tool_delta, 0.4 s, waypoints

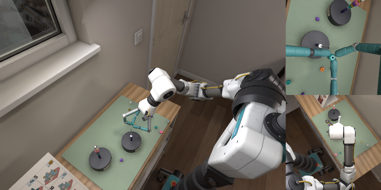R -38 720 421, -50 86 -13, -64 -26 72, 12, tips 0 -13 167, 9 5 166, -11 8 167. Camera 1763, 3 75 66, 100 -4 0

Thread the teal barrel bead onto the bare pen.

R510497508500500500497t500501499i500500500m502498499
